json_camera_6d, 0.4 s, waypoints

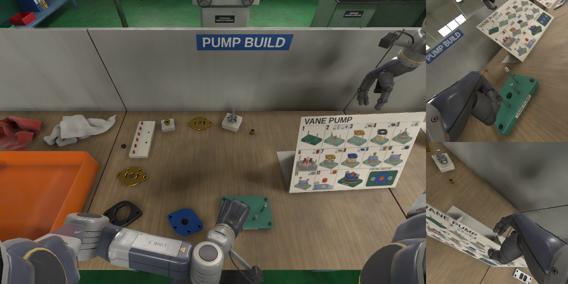R 494 -122 593, 1 91 42, -2 -42 91, 40, tips 15 20 124, 24 75 125, 6 74 125, -10 40 66, -21 39 60. L 89 237 611, 18 34 93, -47 86 -22, 0, tips 21 -43 81, 17 -47 124, 6 -44 75, -10 -40 66, -22 -39 60. Base. Head 0 53. Camera 706, 0 -60 -80
{"right": {"position": [0.494, -0.122, 0.593], "rotation": [-1.000, 0.021, -0.013, -0.021, -0.420, 0.907], "gripper": 0.040, "thumb": [0.015, 0.020, 0.124], "index": [0.024, 0.075, 0.125], "middle": [0.006, 0.074, 0.125], "ring": [-0.010, 0.040, 0.066], "little": [-0.021, 0.039, 0.060]}, "left": {"position": [0.089, 0.237, 0.611], "rotation": [0.866, 0.394, -0.308, -0.468, 0.856, -0.221], "gripper": 0.000, "thumb": [0.021, -0.043, 0.081], "index": [0.017, -0.047, 0.124], "middle": [0.006, -0.044, 0.075], "ring": [-0.010, -0.040, 0.066], "little": [-0.022, -0.039, 0.060]}, "base": [0.000, 0.000, 0.000], "head": [-0.001, 0.926]}

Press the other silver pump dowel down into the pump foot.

{"right": {"position": [0.493, -0.130, 0.584], "rotation": [-1.000, 0.022, -0.013, -0.021, -0.420, 0.907], "gripper": 0.040, "thumb": [0.014, 0.020, 0.124], "index": [0.023, 0.075, 0.125], "middle": [0.006, 0.074, 0.125], "ring": [-0.010, 0.040, 0.066], "little": [-0.021, 0.039, 0.060]}, "left": {"position": [0.087, 0.234, 0.608], "rotation": [0.866, 0.397, -0.303, -0.471, 0.851, -0.232], "gripper": 0.000, "thumb": [0.021, -0.044, 0.081], "index": [0.016, -0.051, 0.126], "middle": [0.006, -0.044, 0.075], "ring": [-0.010, -0.040, 0.066], "little": [-0.022, -0.039, 0.060]}, "base": [0.000, 0.000, 0.000], "head": [0.000, 0.926]}
